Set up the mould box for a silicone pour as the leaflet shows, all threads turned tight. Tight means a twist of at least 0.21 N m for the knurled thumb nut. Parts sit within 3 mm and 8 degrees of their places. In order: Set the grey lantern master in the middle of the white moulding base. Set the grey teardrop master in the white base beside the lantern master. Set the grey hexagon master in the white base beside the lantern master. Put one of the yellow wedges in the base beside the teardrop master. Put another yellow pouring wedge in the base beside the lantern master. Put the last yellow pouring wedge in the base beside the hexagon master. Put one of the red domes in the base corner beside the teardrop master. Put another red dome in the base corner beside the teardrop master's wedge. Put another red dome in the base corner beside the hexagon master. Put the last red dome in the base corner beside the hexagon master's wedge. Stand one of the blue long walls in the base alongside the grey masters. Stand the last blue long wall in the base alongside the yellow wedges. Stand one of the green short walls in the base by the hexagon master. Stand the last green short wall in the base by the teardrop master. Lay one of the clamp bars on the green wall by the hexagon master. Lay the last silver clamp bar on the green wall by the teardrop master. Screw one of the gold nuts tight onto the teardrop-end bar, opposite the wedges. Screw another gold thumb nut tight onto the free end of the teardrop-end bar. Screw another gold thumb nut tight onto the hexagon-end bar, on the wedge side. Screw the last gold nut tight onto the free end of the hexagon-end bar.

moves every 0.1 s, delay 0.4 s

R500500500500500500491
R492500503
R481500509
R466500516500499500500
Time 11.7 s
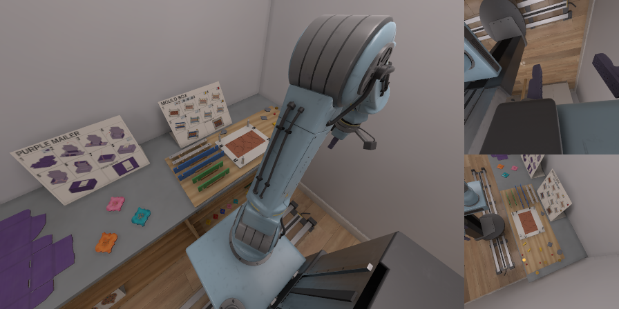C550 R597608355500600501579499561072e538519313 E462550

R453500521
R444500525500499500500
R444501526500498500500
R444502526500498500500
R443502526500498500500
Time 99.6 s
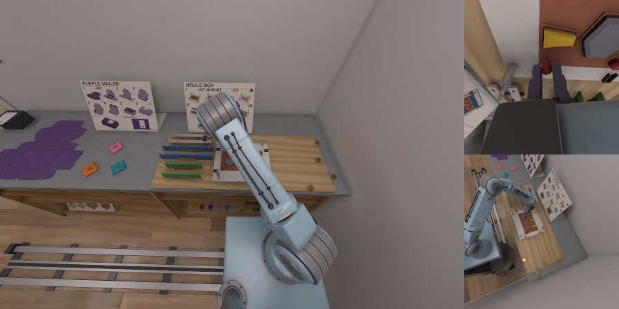C553 R489674393501600503523502403015e494565334 E501554

R500506500
R500506500
R500505500
R500504500
hold
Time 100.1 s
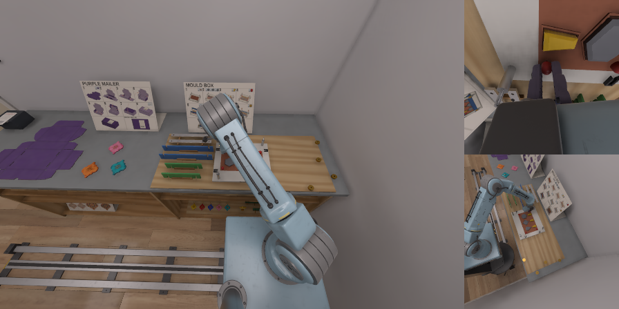C553 R489676393501600502523502403015e494567335 E501554

hold
R500501500500500500510
R500501500500500500508
hold
hold
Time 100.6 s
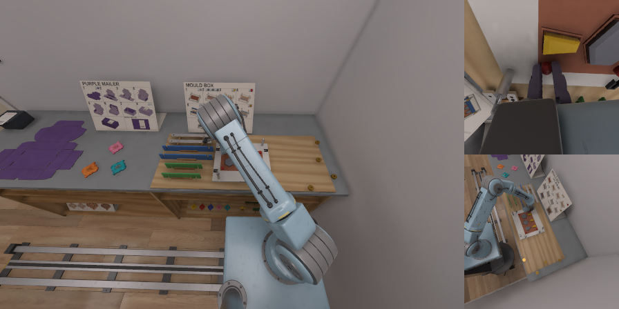C553 R489678393501600503523502403015e494568336 E501554

hold
hold
hold
R500492501
R500485502500498500500
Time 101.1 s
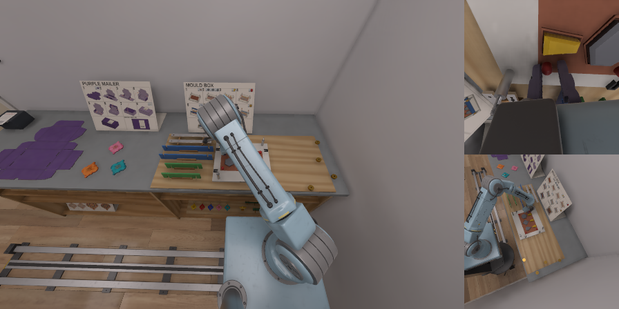C553 R489678393501600502523502403023e494568336 E501554

R499482501500487500500
R498483500500474500497
R497482499500463500500
R496482498499455500500
R493483498499451500500
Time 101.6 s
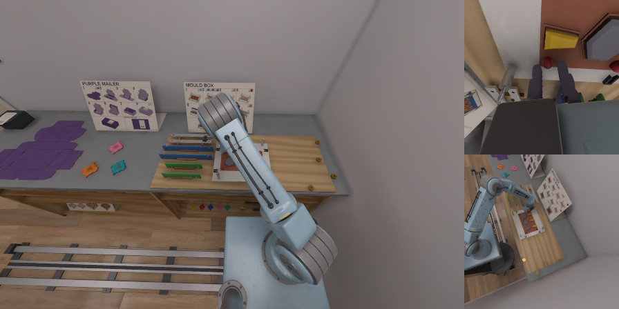C553 R488674393501600503527502404023e494566335 E501554

R491485498500451500500
R488488497500451500500
R487491496500450500500
R485495496499450499500
R485497496499451499500
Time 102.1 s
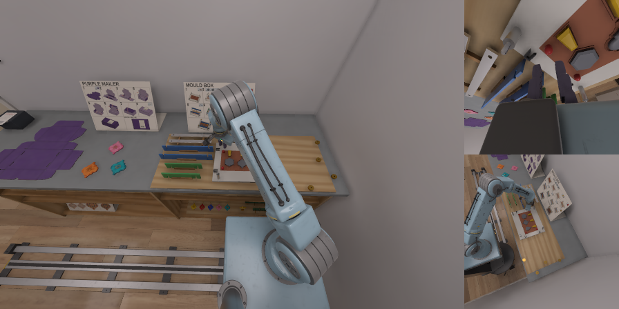C553 R486664392499600502587502451020e503558335 E501554

R484499495500451500500
R484500495500452500500
R483501495500451500500
R482502495500452500500
R483503495500455500500
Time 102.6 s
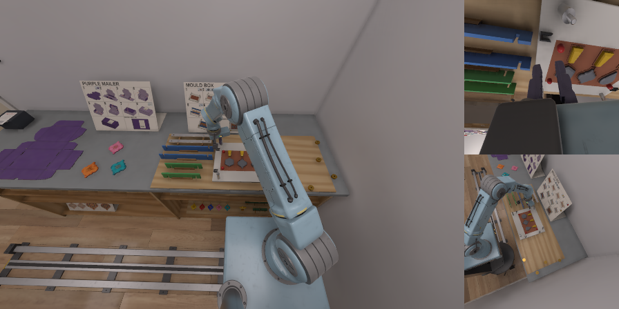C553 R478661390499600500591501541020e509556337 E501554

R483504495500460500500
R489508497500472500500
R494510498500483500500
R498508499
R500505500501498500500
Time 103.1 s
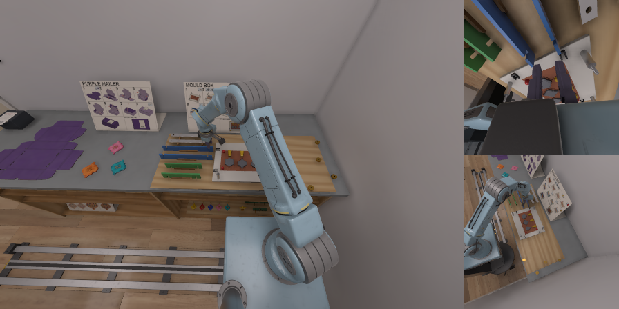C553 R469662387500600500525500597020e512559340 E501554

R500503500
hold
hold
hold
R491500498
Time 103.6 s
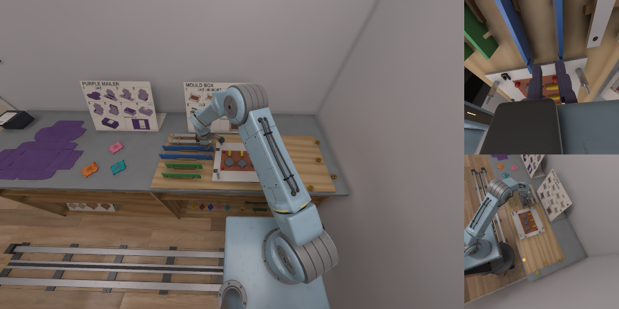C553 R466666386500600501502499600020e511562342 E501554

R480501495
R466502492
R456502490
R453503488
R455504489
R465505491
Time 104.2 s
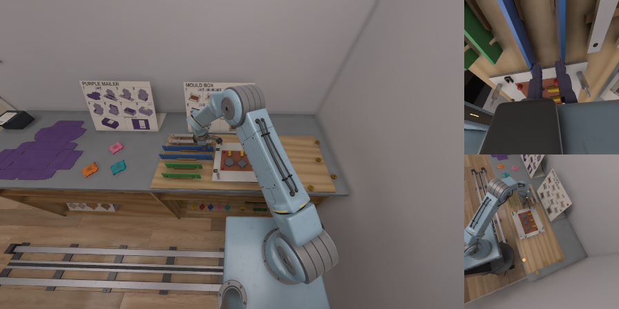C553 R462666385500600501503499600020e508563342 E501554

R478506495
R489508498
R496511499
R499515500
R500517502
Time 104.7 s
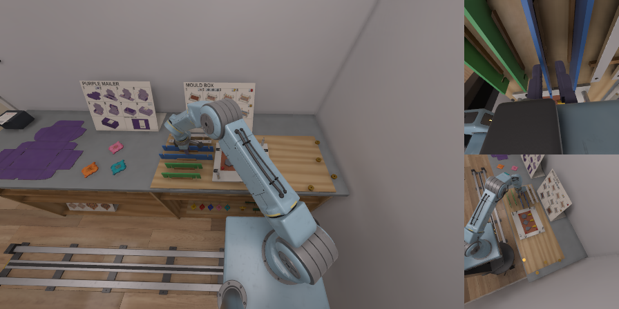C553 R440668380500600500502500600020e494572338 E501554

R500512502
R500503501
hold
R500501500500500500480
hold
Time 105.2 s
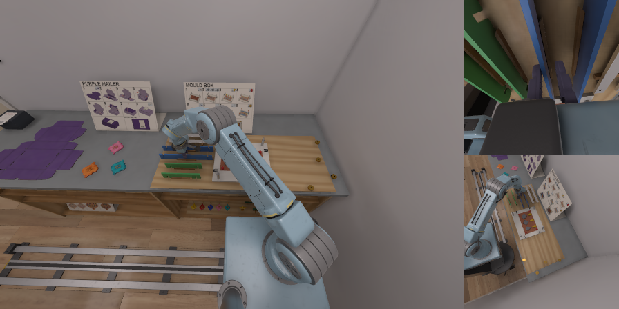C553 R436675379500600500502500600020e491578339 E501554

hold
hold
hold
hold
hold
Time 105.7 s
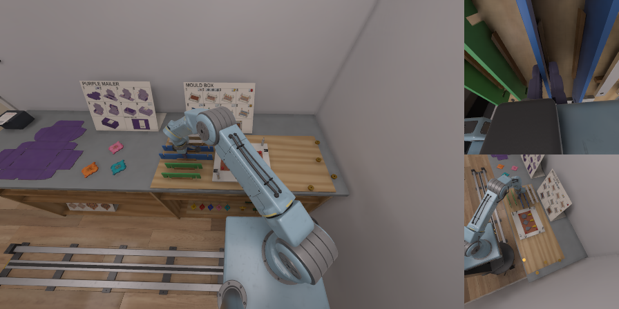C553 R436676380500600501502499600006e490578339 E501554

hold
R500492500
R502483499
R508475498
R517472495
R532475491
R547480486
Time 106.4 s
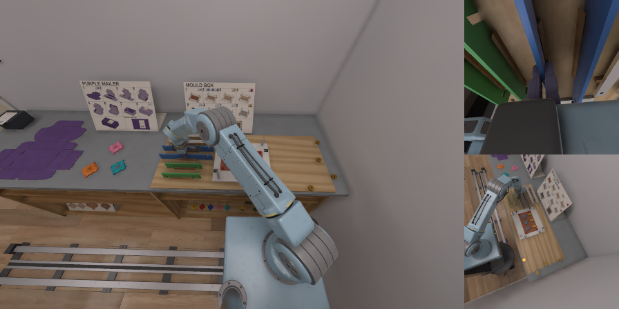C553 R437675380500600500502500600005e491578339 E501554

R556488484
R559494483
R557498484
R558499483
R557500483
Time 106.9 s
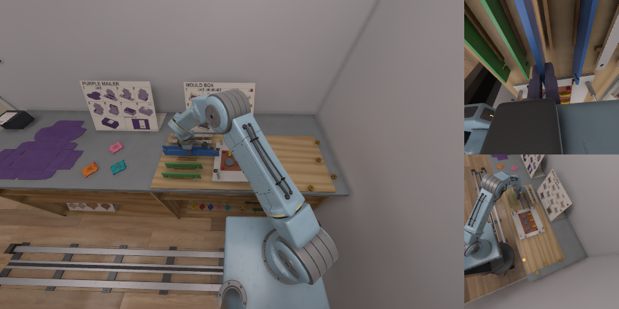C553 R447663377500600501503499600005e501561336 E501554

R558501484
R559501484
R558503483
R551507485
R544511487
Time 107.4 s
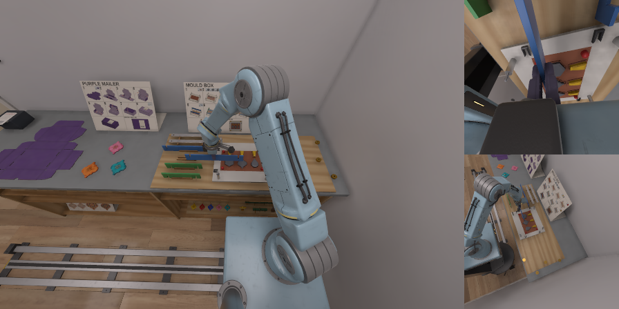C553 R479660368500600501503499600005e519545332 E501554

R529514492
R515514496
R505511499
R502506499
R500503500
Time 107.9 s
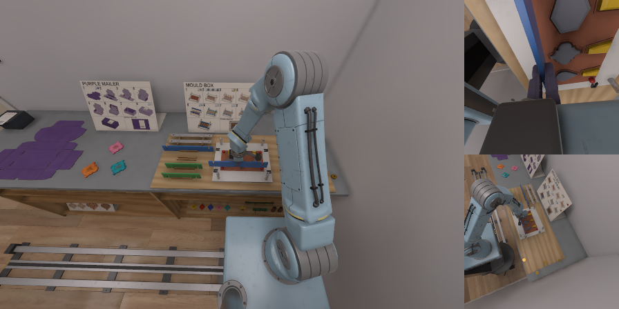C553 R511664358500600501503499600005e534539330 E501554

hold
hold
hold
R500501500
R500503500
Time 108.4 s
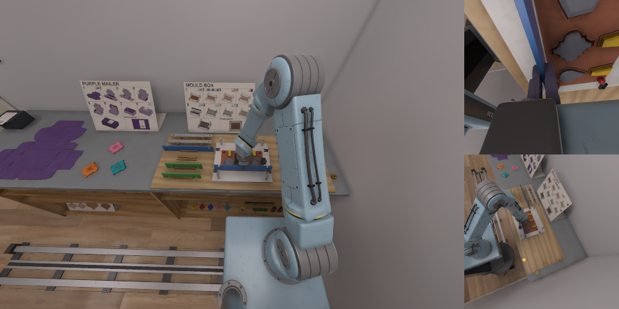C553 R515669357500600501503499600005e534542333 E501554

R500505500
R500505500
R500505500
R500505500
R500506500
R500507500
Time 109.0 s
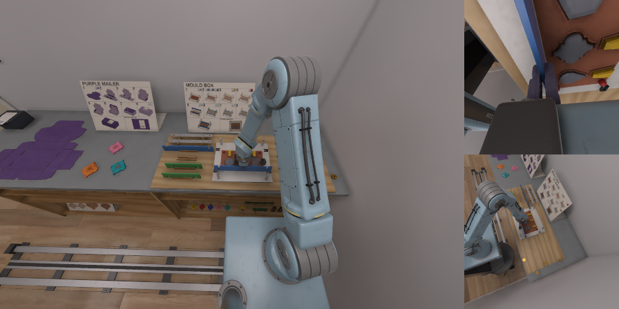C553 R515670357500600501503499600005e533543334 E501554

hold
hold
hold
R500500500500500500500
hold
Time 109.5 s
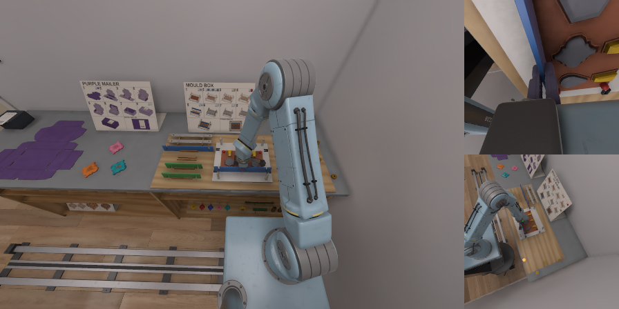C553 R515673358499600501503499600005e531545336 E501554

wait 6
R500500500500500500510
R500500500500500500507
hold
hold
hold
hold
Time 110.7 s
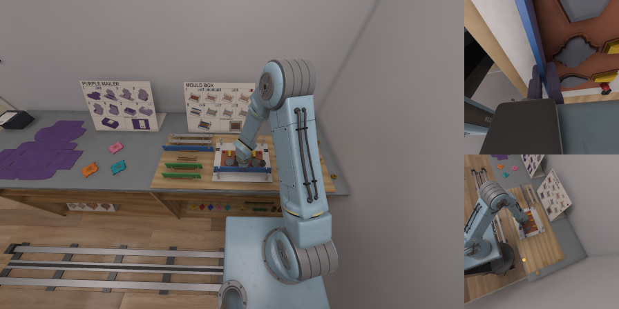C553 R515673357500600501503499600012e532545336 E501554

R500489499
R499478500
R491472508
R479472520500500499507
R466478532
R456486540
R451493545
